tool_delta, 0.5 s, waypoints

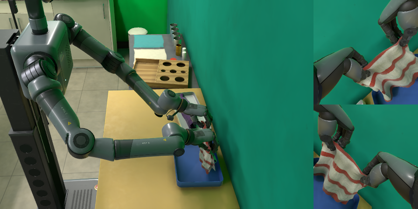R 238 902 906, 45 89 8, 85 -46 26, 1, tips 17 32 124, 24 49 124, 6 49 126, -13 48 121. L 235 906 1042, 46 88 -5, -87 47 15, 0, tips 17 -38 123, 24 -55 124, 6 -53 125, -13 -49 121. Base. Camera 1077, 0 60 80, 100 -1 0

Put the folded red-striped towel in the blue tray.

R497502525498500500499t501515496i499492497m500494497r500500500 L495498526501500500499t501489496i500506498m500506498r500500500 B500500500
